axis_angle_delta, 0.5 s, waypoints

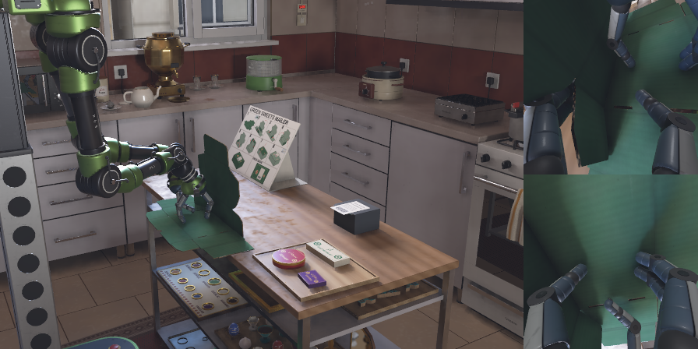R 440 -31 819, -1 -1 -100, -99 14 1, 68, tips 0 -43 146, 12 43 147, -12 41 147. L 495 51 840, 39 -82 -42, -86 -16 -48, 70, tips 0 45 146, 12 -42 147, -12 -43 147. Base. Camera -244 -1893 1631, 43 84 -32, 89 -46 0

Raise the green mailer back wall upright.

right position: -0.2 0.0 -1.1; rotation: 0.08 0.99 0.15 2.4; gripper: 7.8; thumb: 0.0 -0.9 0.1; middle: 0.0 0.1 0.0
left position: 0.3 -0.6 -0.9; rotation: 0.42 -0.24 -0.87 2.4; gripper: 6.7; thumb: 0.0 0.0 0.0; index: 0.0 0.4 -0.1; middle: 0.0 0.0 0.0
base: 0.0 0.0 0.0
